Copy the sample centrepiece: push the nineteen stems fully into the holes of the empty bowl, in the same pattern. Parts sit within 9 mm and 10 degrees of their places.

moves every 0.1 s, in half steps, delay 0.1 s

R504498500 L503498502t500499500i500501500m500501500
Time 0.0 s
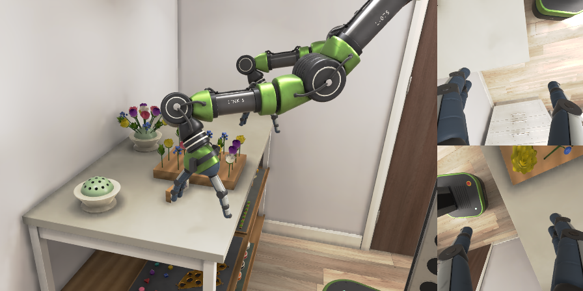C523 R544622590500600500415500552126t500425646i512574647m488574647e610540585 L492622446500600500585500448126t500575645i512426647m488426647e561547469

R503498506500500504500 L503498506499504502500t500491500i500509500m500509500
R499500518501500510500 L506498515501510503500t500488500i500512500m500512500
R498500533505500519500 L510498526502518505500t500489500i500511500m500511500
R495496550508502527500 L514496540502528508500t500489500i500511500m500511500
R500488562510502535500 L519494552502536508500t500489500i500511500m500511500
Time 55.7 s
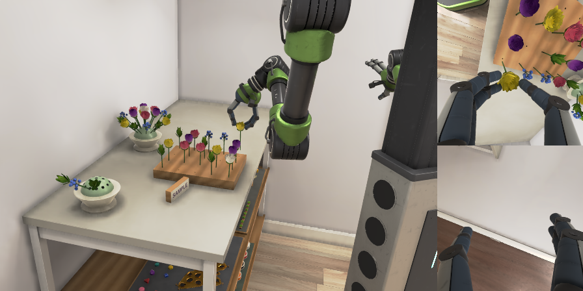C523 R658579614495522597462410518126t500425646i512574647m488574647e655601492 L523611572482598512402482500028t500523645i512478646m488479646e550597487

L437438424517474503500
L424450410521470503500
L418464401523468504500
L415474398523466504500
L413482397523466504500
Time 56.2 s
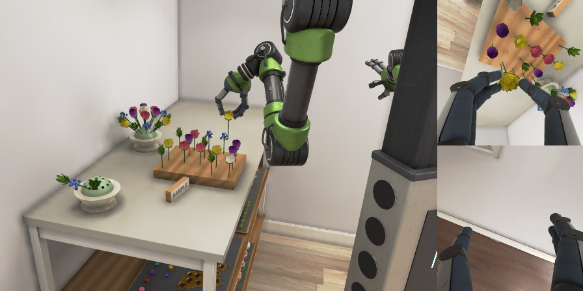C523 R658579613495522597462410518126t500425646i512574647m488574647e655601492 L508599555477595523404483477028t500523645i512478646m488479646e547599475

L413486397525464505500
L415492398525464505500
L415494398525464505500
L415498398525466505500
L415500398525466505500
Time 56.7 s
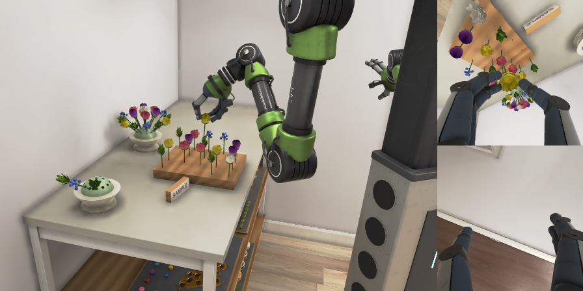C523 R658579613495522597462410518126t500425646i512574647m488574647e655601492 L488596533468589533415488450028t500523645i512478646m488479646e550601459

L415504398526466503500
L415506398524464502500
L415508398523464504500
L415510398525464505500
L415514398525464505500
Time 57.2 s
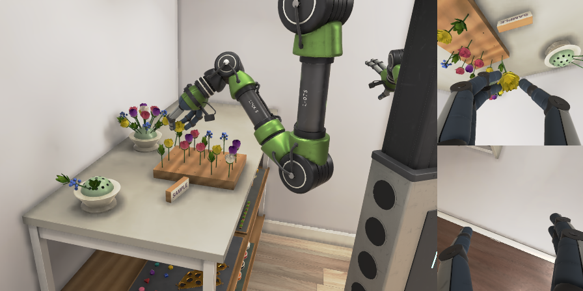C523 R658579613495522597462410518126t500425646i512574647m488574647e655601492 L469597511457581539431498428028t500523645i512478646m488479646e558600452

L415516398525464505500
L414520400523464504500
L416524400523466504500
L417530403523466504500
L423534409523468504500
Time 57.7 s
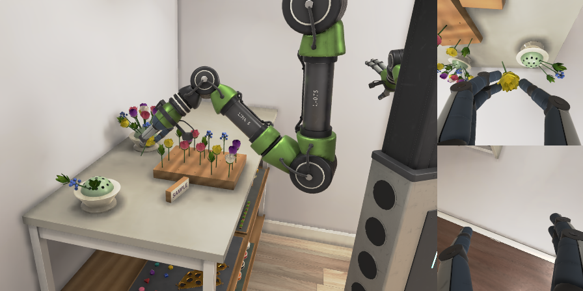C523 R658579613495522597462410518126t500425646i512574647m488574647e655601492 L450601489444572541452513413028t500523645i512478646m488479646e560600455

L430536420519472504500
L442540431517476503500
L457542449512482502500
L472546464509486500500
L486540481
